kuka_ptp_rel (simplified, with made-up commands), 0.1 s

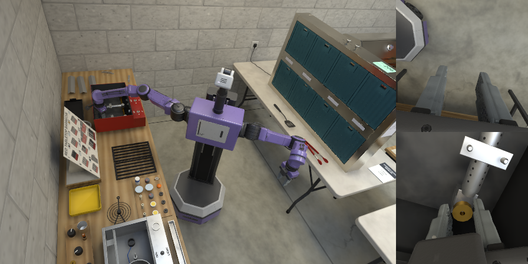R joints 82 117 71 46 -43 -88 160, 30 -838 94, 0 0 -100, 47 88 0, 31. L joints 128 100 81 118 -7 -164 40, 340 461 316, 0 0 -100, 82 58 0, 40. Torso joints 693. Base. Camera 1279 25 1444, -71 -7 -70, -23 96 14

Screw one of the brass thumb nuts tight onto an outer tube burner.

R: PTP_REL {A1 1.16, A2 0.03, A3 0.09, A4 -0.25, A5 -0.91, A6 -0.61, A7 -8.94}
